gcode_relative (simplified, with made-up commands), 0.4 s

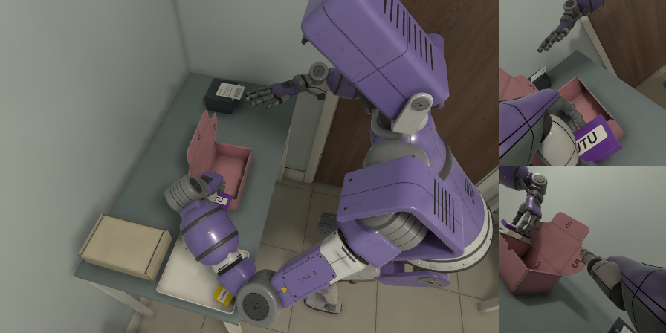R 440 -287 837, 45 35 -82, 64 52 57, 28, tips 55 104 74, 26 140 101, 4 153 102, -18 145 97. L 482 110 836, 0 1 -100, 1 100 1, 50, tips 16 -15 124, 21 -79 125, 4 -80 125, -12 -79 122. Base. Camera 236 501 1670, 18 -53 -83, -95 -32 -1

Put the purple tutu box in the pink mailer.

T1 G91 G1 X0.0 Y0.0 Z0.0 A0.0 B0.0 C0.0 S28.7
T1 M100 (index) 0.0 4.0 -4.0
T2 G91 G1 X13.0 Y-87.3 Z-0.6 A-0.1 B-0.1 C6.4 S34.8
